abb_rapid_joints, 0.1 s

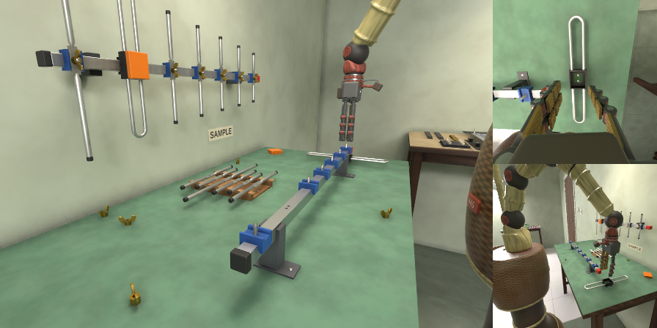R joints 40 21 38 84 7 41 -39, 477 -343 102, 0 10 -100, -10 -99 -10, 54. Torso joints 266. Base. Camera 428 668 246, 39 -88 -26, -92 -40 0
MoveAbsJ [39.6,20.9,38.3,83.6,6.6,40.8,-38.8], vmax, fine, tool0;
g_MoveTo 53.5;
Set_torso [266.0];
Set_base [0.0,0.0,0.0];

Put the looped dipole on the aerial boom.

MoveAbsJ [39.9,23.3,39.7,82.6,6.9,37.0,-39.6], vmax, fine, tool0;
Set_base [0.2,0.2,0.0];
